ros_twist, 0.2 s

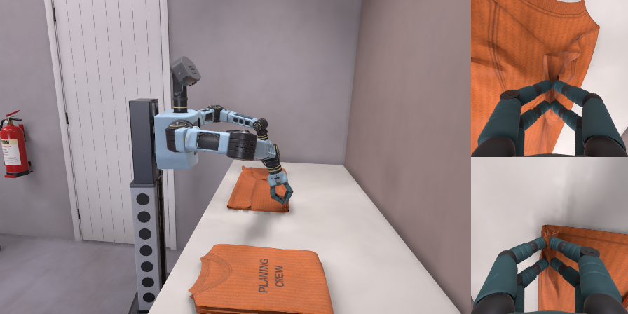R 504 -147 46, 29 -4 -95, -95 10 -30, 0, tips 18 -10 129, 19 5 127, -19 8 128, -19 -8 129. L 513 333 93, 23 2 -97, 97 6 23, 0, tips 18 11 129, 19 -4 127, -19 -7 128, -19 9 128. Base. Camera 213 -1352 544, 6 97 -24, 100 -6 1

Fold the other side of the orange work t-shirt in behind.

right_twist: {linear: {x: -0.023, y: 0.001, z: -0.012}, angular: {x: -0.03, y: -0.23, z: -0.08}}
right_gripper: {position: 0.000}
right_thumb: {thumb_x: 0.000, thumb_y: 0.000, thumb_z: 0.000}
right_index: {index_x: 0.000, index_y: 0.000, index_z: 0.000}
right_middle: {middle_x: 0.000, middle_y: 0.000, middle_z: 0.000}
right_ring: {ring_x: 0.000, ring_y: 0.000, ring_z: 0.000}
left_twist: {linear: {x: -0.034, y: 0.006, z: -0.045}, angular: {x: 0.05, y: -0.21, z: 0.26}}
left_gripper: {position: 0.000}
left_thumb: {thumb_x: 0.000, thumb_y: 0.000, thumb_z: 0.000}
left_index: {index_x: 0.000, index_y: 0.000, index_z: 0.000}
left_middle: {middle_x: 0.000, middle_y: 0.000, middle_z: 0.000}
left_ring: {ring_x: 0.000, ring_y: 0.000, ring_z: 0.000}
cmd_vel: {linear: {x: 0.000, y: 0.000}, angular: {z: 0.00}}
